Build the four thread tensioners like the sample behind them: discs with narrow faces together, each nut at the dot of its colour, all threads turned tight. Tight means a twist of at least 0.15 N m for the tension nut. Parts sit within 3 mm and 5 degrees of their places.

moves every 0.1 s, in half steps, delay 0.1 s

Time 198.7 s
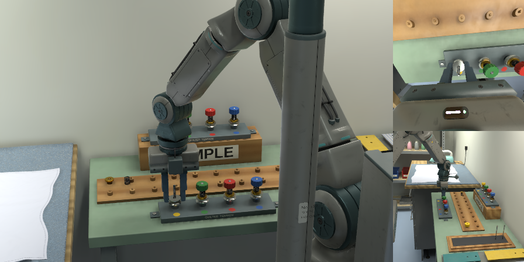C523 R481687584500600500599500513028e528566541

hold
hold
R500500500500500500510
hold
hold
hold
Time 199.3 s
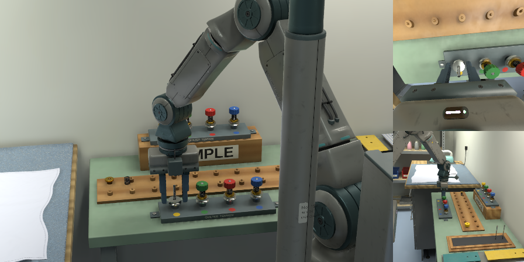C523 R481687584500600500599500513038e527567542

R499494511
R493486529
R478478549
R456472569
R436476574
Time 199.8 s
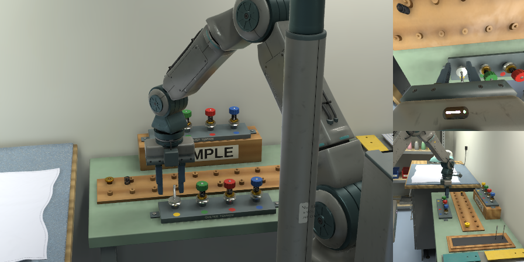C523 R478683592500600500599500513038e527568544

R422484567
R414492559
R408500553
R408508551
R407512549
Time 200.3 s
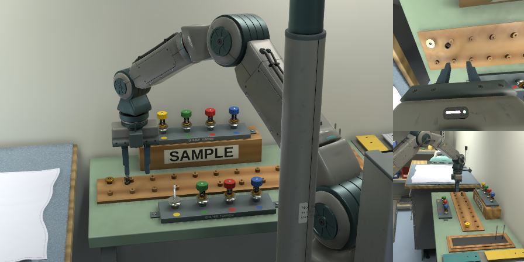C523 R456681609500600499599500513038e515583554

R418514544
R437514537
R463508526
R485502512
hold
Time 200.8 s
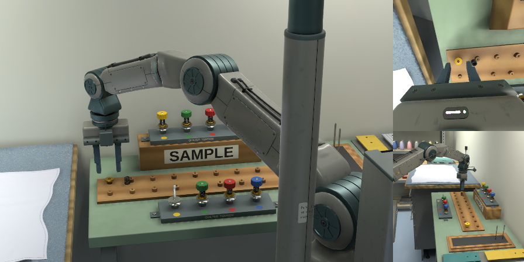C523 R439684618500600499599500513038e502604560

hold
R502500500
hold
hold
R500510500
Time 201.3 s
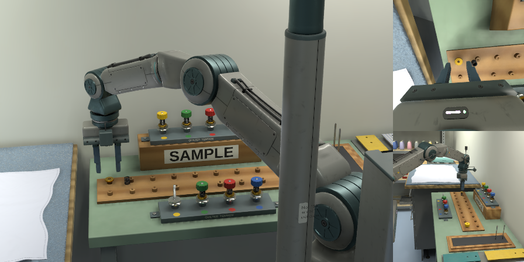C523 R439684618500600500599500513038e502604560

R500520500
R502526500
R502524500
R500520500
R500512500
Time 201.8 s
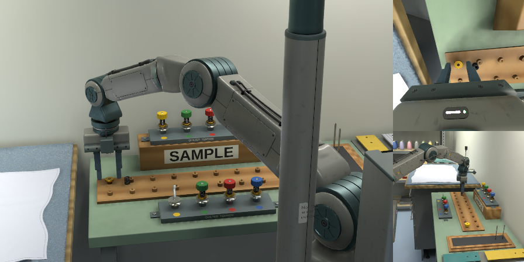C523 R439689618500600500599500513038e501606561

hold
hold
R500500500500500500462
hold
hold
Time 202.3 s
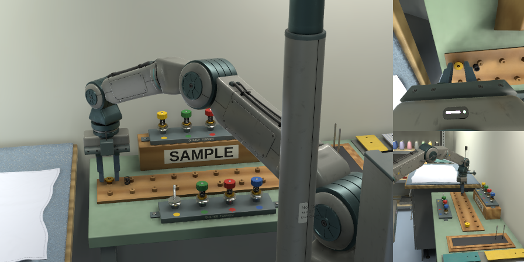C523 R439690618500600500599500513022e501607561

hold
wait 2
R500484500
R503468497
R521458484
R543458466e541422483
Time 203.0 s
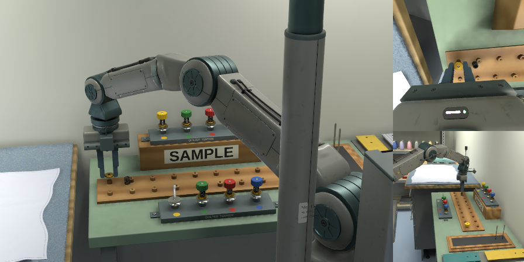C523 R440686617500600500599500513022e501605560

R560458452
R570464445
R573472440
R577478439
R577482439
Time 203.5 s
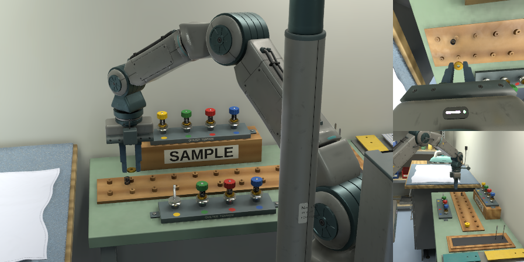C523 R457677604500600500599500513022e515582552

R577486439
R577492437
R575494439
R562498451
R542500464
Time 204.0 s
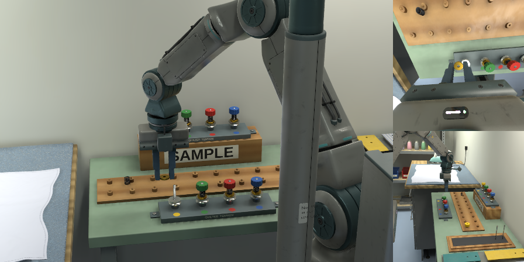C523 R478674587500600500599500513022e529565540

R520502482
R507500494
hold
hold
R498504500
R498510500
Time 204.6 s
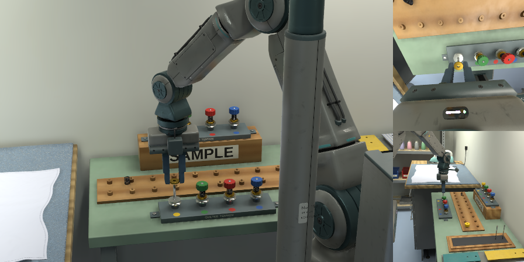C523 R482674584500600500599500513022e532562536

R499516502
R500520500
R502524500
R500526500
R500530500
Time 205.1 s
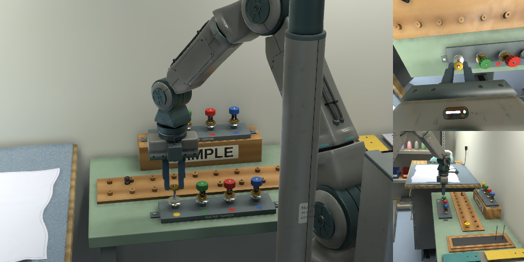C523 R481679584500600500599500513022e530563538

R500528500
R502520500
R502512500
R500506500
hold
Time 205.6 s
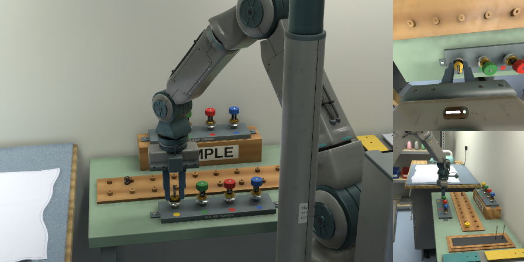C523 R482685584500600500599500513022e528566541

hold
hold
R500500500500500500510
R500500500500500500509
hold
hold
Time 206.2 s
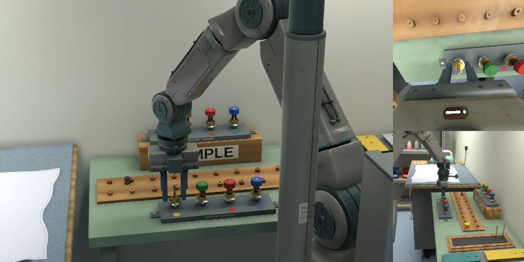C523 R481686584500600500599500513031e528566541

R498496509500504500500
R495490520500514500500
R486486535500524500500
R473484546500532500500
R460488554500536500500
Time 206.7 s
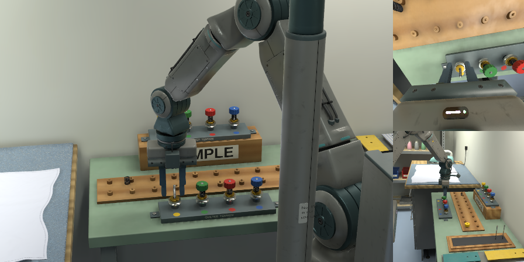C523 R480684588500600500600500503031e527567542

R452492556500536500500
R451496552500536500500
R448500548500538500500
R446504547500538500500
R444506547500536500500
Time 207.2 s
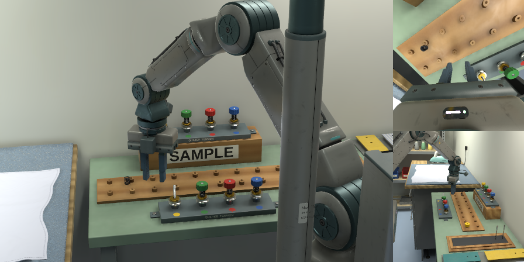C523 R468682602500600499595500469031e518576548

R446508547502536501500
R448510546502538501500
R452510539500534500500
R465510532500526500500
R478506520500518502500
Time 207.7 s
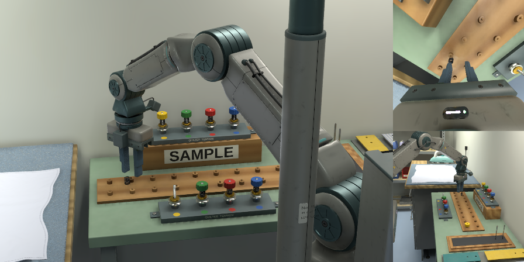C523 R453684614500600500579499439031e506590554

hold
R500500502
hold
hold
R500512502
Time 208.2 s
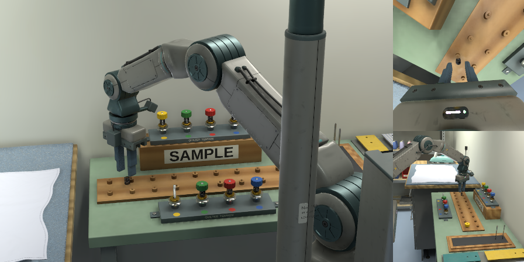C523 R450685617500600500574500433031e504594555

R500524502
R500528502
R500526500
R502520500
R500514500
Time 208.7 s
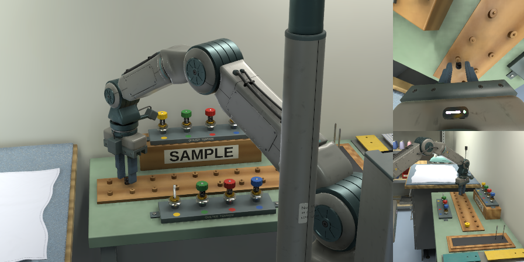C523 R450691617500600500574500433031e503597556

hold
hold
R500498500500500500469
hold
hold
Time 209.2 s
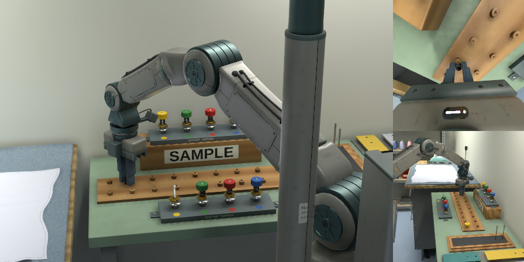C523 R450692617500600500574500433013e503597557

hold
hold
hold
R500484500
R501468498500498500500
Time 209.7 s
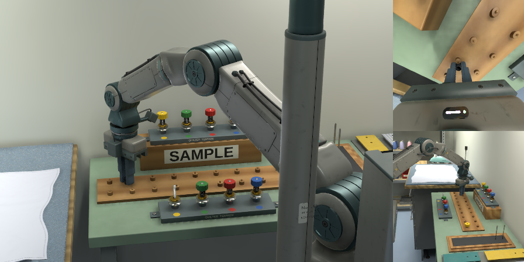C523 R450692617500600500574500433013e503597557

R511460487500486500500
R523460476500474500500
R535460466500468500500e539442482
R540462457500464500500e544438478
R546468453500464498500
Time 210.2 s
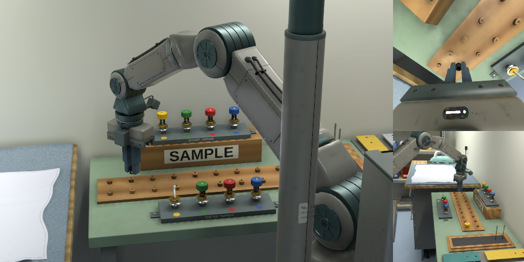C523 R456681611499600500586501449012e509587553

R545474451500466498500
R547480449500466500500
R549482448500464500500
R549484448500464500500
R549488450500466498500
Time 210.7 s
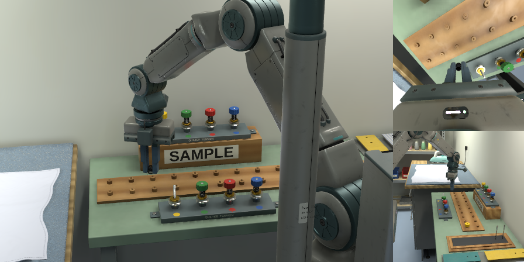C523 R469675598500600500598501480012e520572545

R549492448500466498500
R549496448500466500500
R539498457498470500500
R528500472498478500500
R513502486500488500500
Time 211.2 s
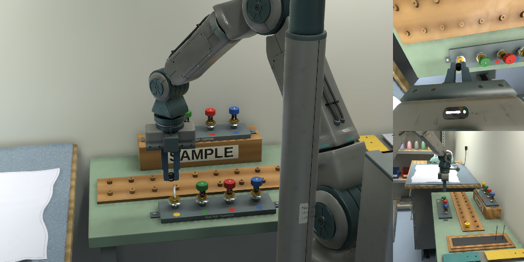C523 R480673585500600500599500510012e530562537

R505500495
hold
hold
R500500502
R500504500
R500510500
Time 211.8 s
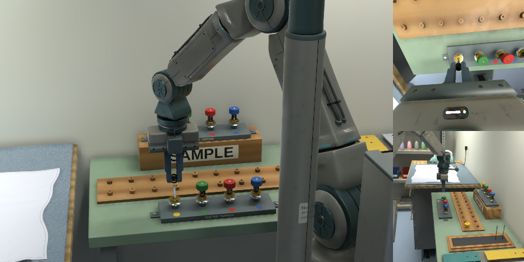C523 R482674584500600500599500513012e532561535

R500512500
R500512500
R500508500
hold
hold
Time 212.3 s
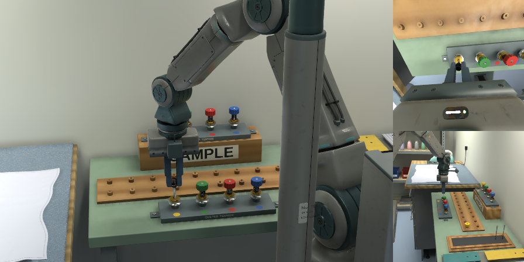C523 R481676584500600500599500513012e531562537

hold
R502522500
R502542500
R500538500
R500520498
hold
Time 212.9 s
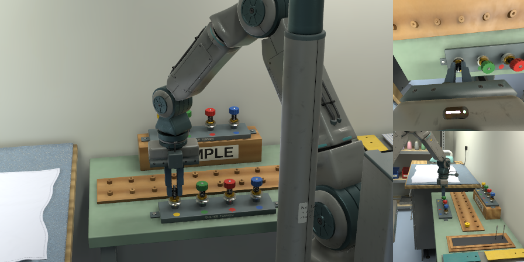C523 R481683584500600500599500513012e529564539

hold
hold
R500500500500500500529
hold
hold
hold
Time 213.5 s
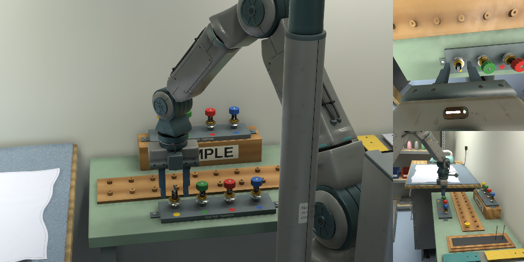C523 R482683583500600500599500513041e528565540

R505494511
R509488529
R530484546
R560484557
R583486557
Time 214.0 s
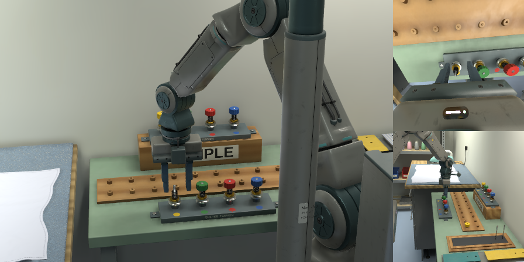C523 R484681589500600500599500513041e530565541

R595492548
R597498541
R599500539
R600502536
R602504534
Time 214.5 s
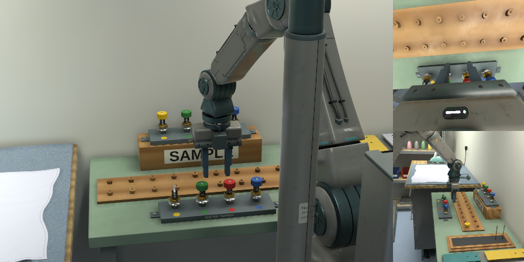C523 R509680602499600500599501513041e542563544

R602504534
R601506532
R603508531
R603508529
R601508532
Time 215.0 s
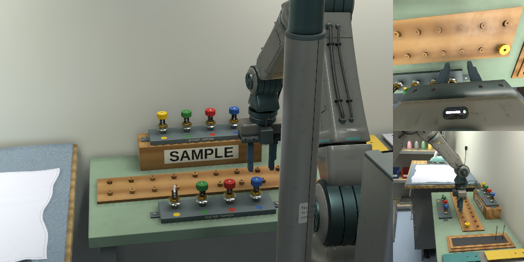C523 R537681611499600500599501514041e554564547

R600508534
R588510531
R568508524
R541506514
R516502506
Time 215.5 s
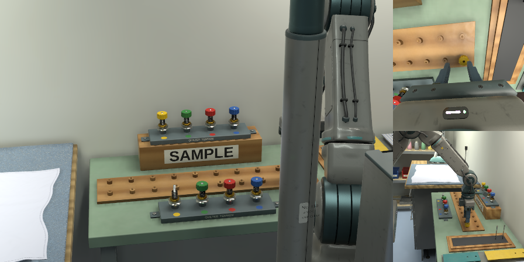C523 R562683618499600500599501513041e565567552

hold
hold
hold
R500510500e505504505
R500522500e507510511
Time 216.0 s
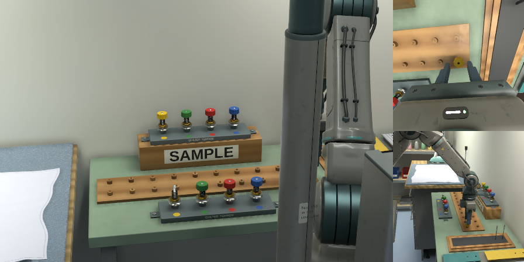C523 R564684619500600500599500513041e566568553

R500528500e503512514
R500526500e501510512
R500518500e501506510
R502510500e500504506
Re500502502
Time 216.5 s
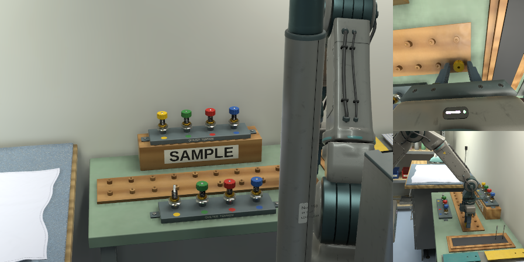C523 R564690619500600500599500513041e567570556

R500502500
hold
R500500500500500500460
R500500500500500500460
R500500500500500500473
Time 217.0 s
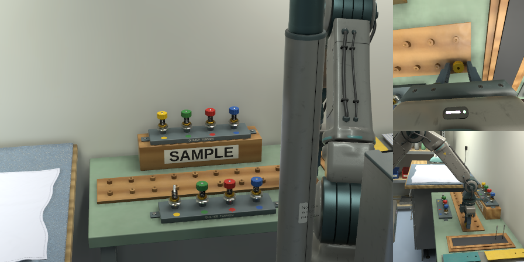C523 R564690619500600500599500513027e567571556

hold
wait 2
R500484500
R495468497
R474458488
R449460478
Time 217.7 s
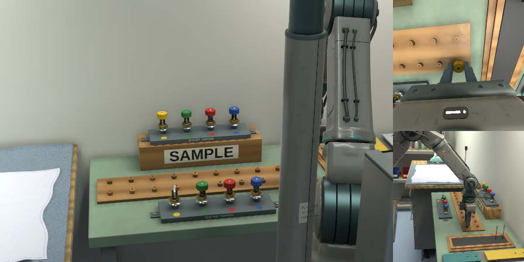C523 R563686619500600500599500513027e566569554

R428464469
R416468462
R409472459
R407478460
R409484459
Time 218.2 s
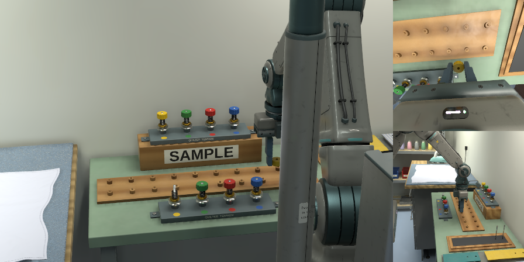C523 R542677610500600500599500513027e558562545

R409486459
R407488460
R407492460
R407494460
R407496458
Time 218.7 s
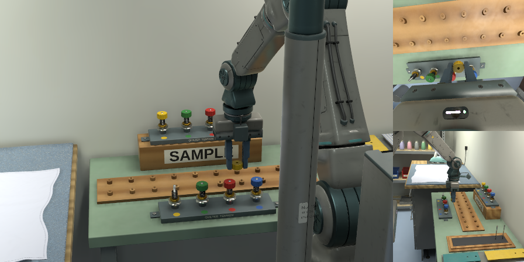C523 R516674599500600500599500513027e548559539

R407498458
R407500460
R409500459
R411502461
R428504467
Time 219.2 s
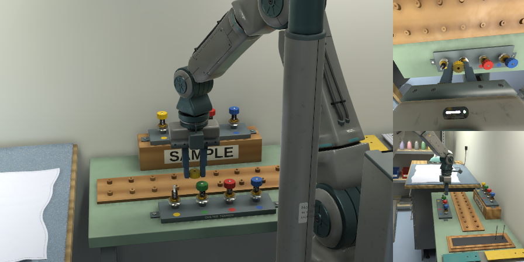C523 R491674588500600500599500513027e537560536

R448504476
R474502488
hold
hold
hold
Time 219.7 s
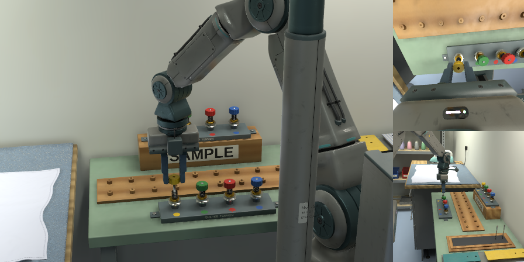C523 R482674584500600500599500513027e532561536

R500504500
R500510500
R500516500
R500518500
R500516500
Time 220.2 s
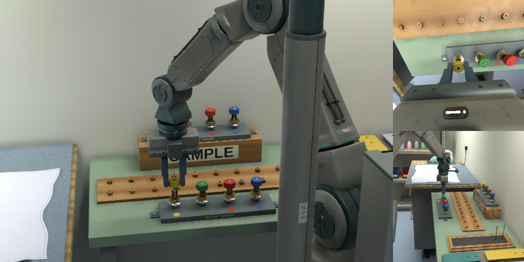C523 R481677584500600500599500513027e531562537

R500514500
R502508500
hold
hold
R500500500500544498500e496502499
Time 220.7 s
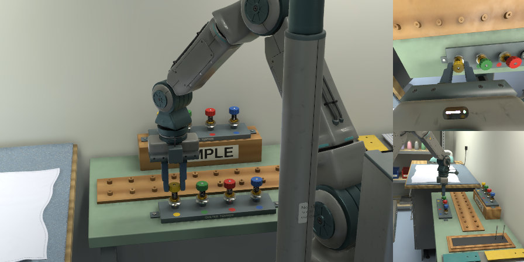C523 R482679584500600500599500513027e530563538

R500500500500588498500
R500500500500602500500
R500500500500602500500
R500500500498602500500
R500500500500604500500
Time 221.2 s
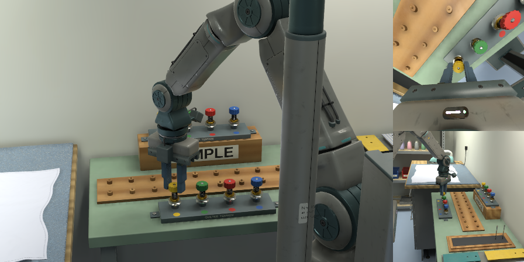C523 R482679584500600500579500438027e527563535

R500500500500604500500
R500500500500602500500
R500500500500602500500
R500500502500604500500
R500500502500604500500
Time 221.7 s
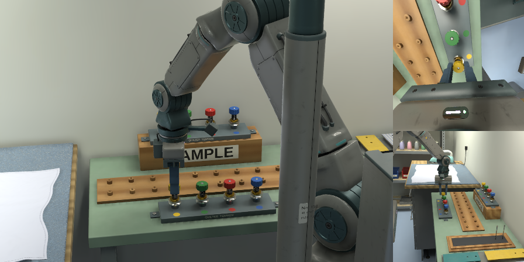C523 R482679584500600500493500400027e521563530

R500500502500596500500
R500500502498560500500
hold
R500500502500502500500
hold
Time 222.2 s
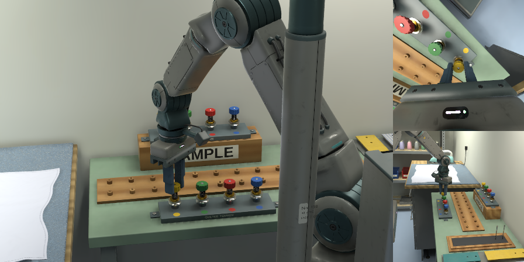C523 R482679583500600500441500419027e516564526

hold
R500500502500500500510
hold
hold
hold
R500500500500492500500
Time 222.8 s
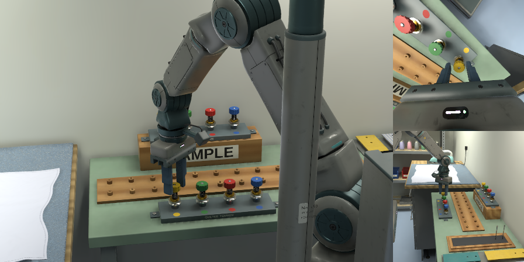C523 R482679584500600500441500419037e516564526

R500500500500454500500
R500500500500414500500
R500500500500396500500
R500500500500392500500
R500500500500392500500
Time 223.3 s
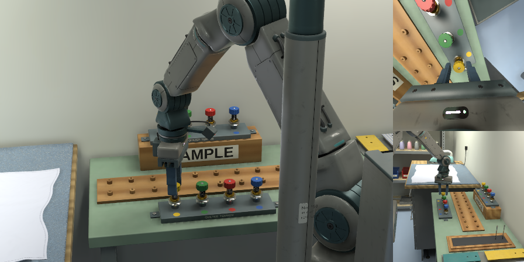C523 R482680584500600500490500400037e519563529

R500500500500394500500
R500500500500394500500
R500498500500392500500
R502498500498392500500
R502500500498394500500e527502526
